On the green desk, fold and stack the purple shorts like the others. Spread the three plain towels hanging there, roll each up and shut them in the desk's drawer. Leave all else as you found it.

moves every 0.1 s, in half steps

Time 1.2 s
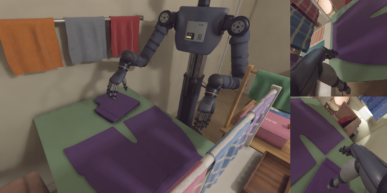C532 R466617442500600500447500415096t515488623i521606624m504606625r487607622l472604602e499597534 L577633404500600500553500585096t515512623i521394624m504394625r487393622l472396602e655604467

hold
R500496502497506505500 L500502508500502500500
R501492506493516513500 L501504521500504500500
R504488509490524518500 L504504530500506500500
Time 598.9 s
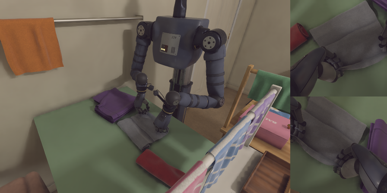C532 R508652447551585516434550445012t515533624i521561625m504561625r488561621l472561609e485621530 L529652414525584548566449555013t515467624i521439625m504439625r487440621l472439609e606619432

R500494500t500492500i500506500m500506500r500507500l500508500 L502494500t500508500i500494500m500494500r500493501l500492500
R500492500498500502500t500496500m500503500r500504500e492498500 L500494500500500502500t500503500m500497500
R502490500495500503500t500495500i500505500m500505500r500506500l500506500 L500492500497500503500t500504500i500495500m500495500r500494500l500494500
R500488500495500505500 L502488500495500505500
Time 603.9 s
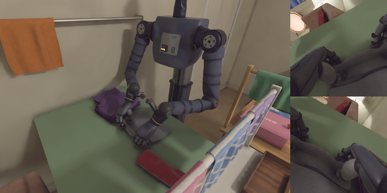C532 R477656419515597481423499436022t516530624i521566625m504567625r487566622l472568610e476618524 L498656391484597518577501564025t515473624i521433625m504433625r487433622l472431610e598620430

R505498503494500509500t502520494i500490497m500496498 L505496503494500509500t502474491i500512497m500506498r500504500
R504498501t502521493i499489497m500495498 L502498502t502476491i500512497m500507498l500502500
Rt501512496i499493498r500498500l500498500 Lt502485494r500502500l500502500
Rt500503499i500496499m500499500 Lt501489496i499507498m500503499r500502500
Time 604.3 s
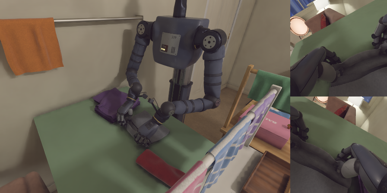C532 R478656419511597478423494436004t516543621i521562624m504564624r487562622l472565610e477618525 L499656391480597515577506564008t516460621i521438624m504437624r487437622l472436610e600620432

Rt500499501i500497500r500498500l500498500 Lt500494498i499505499m500502500r500503500l500502500
Rt499497501i500498500m500500501l500498500 Lt500497499i500503499
Rt499496502i500499500 Lt500500501i500502500m500501500l500502500
Rr500498500l500498500
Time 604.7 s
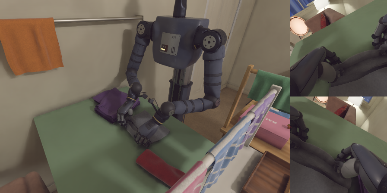C532 R478656419511597478423494436008t516539623i521562625m504564625r487560622l472562610e477618525 L499656391480597515577506564010t516462623i521437625m504436625r487440622l472438610e600620432

Rt499497501 Lt500501501i500501500
Rt500497501 Lt500501500m500501500r500502500l500501500
R500498502t500501500i500498500m500499500 Lt500497499i500503499m500502500
Rt500507498i500496499m500498499 L502498500t500491497i500506498m500504499
R502496502500500498500t501512496i500493498m500496499 L502494500500500498500t501487496i500508498
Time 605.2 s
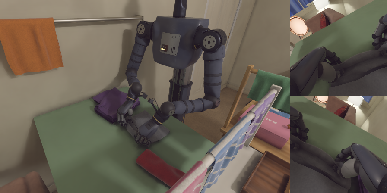C532 R478656419511597478423494436008t516539623i521561625m504563625r487559622l472561610e477618525 L499656391480597515577506564010t516462623i521437625m504438625r487441622l472439610e600620432

R502492502t501512496i500493498r500499500l500499500 L503490503t501488496
R502488502502500498500 L503488503500500498500m501504499l500501500
R503486503t501510496i499493498m500497499r500498500 L503488503i499508498
R504484501500500498500l500499500 L502484502502500498500t501488496r500501499
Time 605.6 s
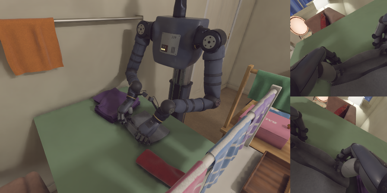C532 R478653420512597479423496436004t516542622i521560625m504562624r487558622l472560610e476618525 L499653392481597515577505564008t516461623i521438625m504438625r487441622l472440610e600620431

R503482503 L503482503
R503478503 L504478501m500504499r500502500l500501500
R503474503 L503474503
R503470503 L503468503t501487495i500508497m500505498
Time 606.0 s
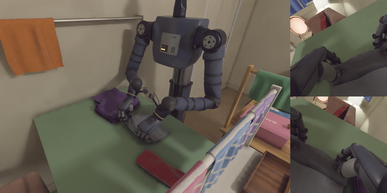C532 R479648420513597479423496436003t515542622i521560625m504561624r487557622l472559610e476618525 L500648392482597517577504564008t516461623i520439625m504438625r487442622l472441610e600620430

R505466503e491498494 L505466503
R503470503 L503472503
L502486502l500501500
L500496500
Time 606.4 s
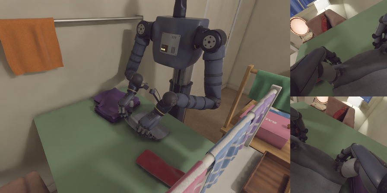C532 R480643421513597479423496436003t515542622i521560625m504561624r487557622l472559610e475618524 L501643393482597516577504564007t516461623i521439625m504439625r487443622l472441610e600620430

R502500500
hold
R500498500 L500498500
R500472500497500503500 L502472502497500503500
R502438502494500507500 L505438505494500507500
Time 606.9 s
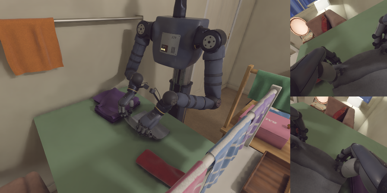C532 R480640421512597478423495436003t515542622i521560625m504561624r487557622l472559610e475618523 L501640393481597516577505564007t516461623i521439625m504439625r487443622l472442610e600620429

R503422503494500509500 L507422506492500508500
R503422503492500508500 L505420503492500508500i500509498
R502422502492500508500e487494476 L503422503492500508500
R502424500493500511500 L502424502492500508500
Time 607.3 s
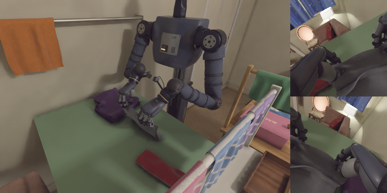C532 R480623421505596472424486437003t515542622i521560625m504561624r487557622l472559610e474617519 L502623394474596510576514563007t516461623i521438625m504439625r487443622l472442610e600619427

R500424500491500512500 L500426500491500512500
R500424500486500515500 L498426500488500516500
R498424498486500517500 L498424500486500517500
R495424495486500517500e481486465 L495424497486500517500
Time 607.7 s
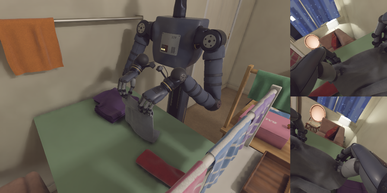C532 R480606421494593464426472439003t516542622i521560625m504562624r487557622l472559610e472616512 L501606393464593501574528562007t516461623i521438626m504438625r487443622l472442610e597618424

R492428492486500517500 L491426494486500517500
R488430489486500517500m501496499 L490428491486500517500
R486432489486500517500 L490432490486500517500
R486436489486500517500i500492498 L488436489486500517500
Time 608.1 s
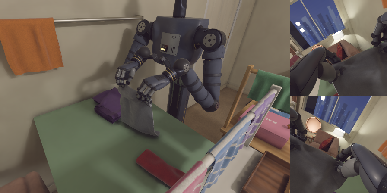C532 R477590418482587454431456443003t516543622i521560625m504561625r487557622l472559610e468612505 L499589391452587491569544558007t517460623i521438626m504438625r487443622l472442610e593617420

R485438486486500515500l500499500e476480472 L484440488486500515500
R479442483489500514500 L479442485488500516500
R472446477489500514500t501510496r500499500 L472446479489500514500
R467448472489500512500 L469448472489500514500
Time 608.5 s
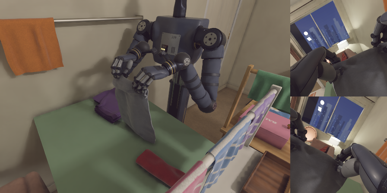C532 R472576414473580446437443447003t516543622i521560625m504561625r487557622l472558610e463608498 L494576387442580483563557553007t517460622i521438626m504438625r487443622l472442610e586615415

R464450469489500512500i499491497 L464450469489500514500
R461452466489500514500 L459452466489500514500
R455456465489500514500e467474490 L455454463489500514500
R453460463489500512500 L453458463489500514500
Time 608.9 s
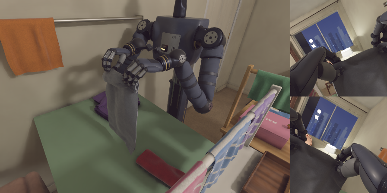C532 R462565406465572440443433452003t516543622i521560625m504561625r487556622l472558610e457602494 L485565379434572477557567547007t517459622i521437626m504438625r487443622l472442610e577612409

R467474474492500508500 L469474474
R488490491 L490490490497500503500
hold
hold
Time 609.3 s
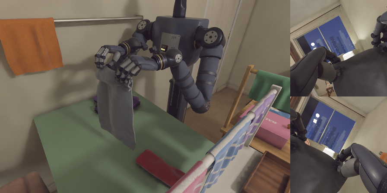C532 R458562403463569438446429455003t516543622i521560625m504561625r487556622l472558610e455600494 L480562376432569475554571545006t517459622i521437626m504438625r487443622l472442610e574610407

hold
R500500500
hold
L500500500
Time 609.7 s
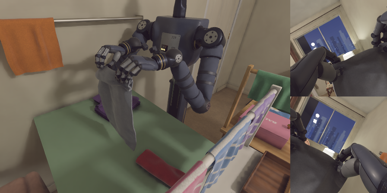C532 R458562403463569438446429455003t516543622i521560625m504561625r487556622l472558610e455600494 L480562376432569475554571545006t517459622i521437626m504438625r487443622l472442610e574610407

L500500502
hold
hold
hold
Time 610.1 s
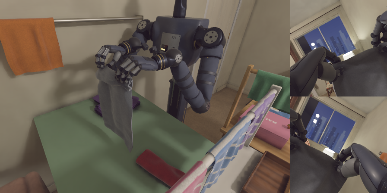C532 R458562403463569438446429455003t516543622i521560625m504561625r487556622l472558610e455600494 L480562376432568475554571545006t517459622i521437626m504438625r487443622l472442610e574610407

hold
hold
hold
hold
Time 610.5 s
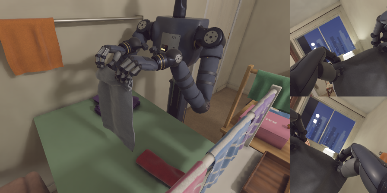C532 R458562403463569438446429455003t516543622i521560625m504561625r487556622l472558610e455600494 L480562376432569475554571545006t517459622i521437626m504438625r487443622l472442610e574610407

hold
hold
hold
hold
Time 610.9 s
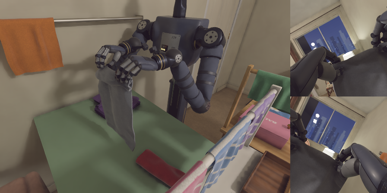C532 R458562403463569438446429455003t516543622i521560625m504561625r487556622l472558610e455600494 L480562376432569475554571545006t517459622i521437626m504438625r487443622l472442610e574610407

hold
hold
hold
hold
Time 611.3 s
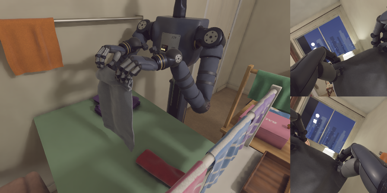C532 R458562403463569438446429455003t516543622i521560625m504561625r487556622l472558610e455600494 L480562376432569475554571545006t517459622i521437626m504438625r487443622l472442610e574610407

hold
hold
hold
hold
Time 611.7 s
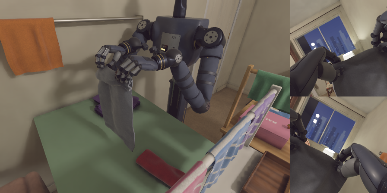C532 R458562403463569438446429455003t516543622i521560625m504561625r487556622l472558610e455600494 L480562376432569475554571545006t517459622i521437626m504438625r487443622l472442610e574610407

hold
hold
hold
R469502474498500502500 L469500472498500502500e491488484
